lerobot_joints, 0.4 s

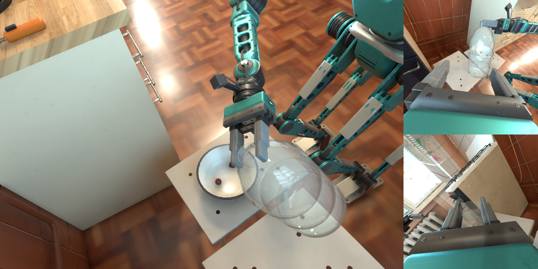R joints 56 8 -75 75 -22 -4 -72, 565 179 807, 53 85 -2, 73 -46 -51, 41. L joints -30 51 57 109 111 -80 128, 353 441 853, 64 -59 -49, -68 -73 -1, 94. Torso joints 23. Camera 689 405 1244, -13 -58 -80, -89 43 -17
{"right_j1.pos": 55.8, "right_j2.pos": 8.3, "right_j3.pos": -74.5, "right_j4.pos": 75.1, "right_j5.pos": -22.2, "right_j6.pos": -4.1, "right_j7.pos": -72.4, "right_grip.pos": 44, "left_j1.pos": -30.2, "left_j2.pos": 50.8, "left_j3.pos": 57.2, "left_j4.pos": 108.8, "left_j5.pos": 111.3, "left_j6.pos": -79.9, "left_j7.pos": 128.3, "left_grip.pos": 100, "t1.pos": 23.3}

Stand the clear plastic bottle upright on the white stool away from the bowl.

{"right_j1.pos": 57.0, "right_j2.pos": -8.6, "right_j3.pos": -71.4, "right_j4.pos": 58.2, "right_j5.pos": -37.5, "right_j6.pos": -1.1, "right_j7.pos": -84.3, "right_grip.pos": 33, "left_j1.pos": -30.2, "left_j2.pos": 50.8, "left_j3.pos": 57.2, "left_j4.pos": 108.8, "left_j5.pos": 111.3, "left_j6.pos": -79.9, "left_j7.pos": 128.3, "left_grip.pos": 100, "t1.pos": 23.3}
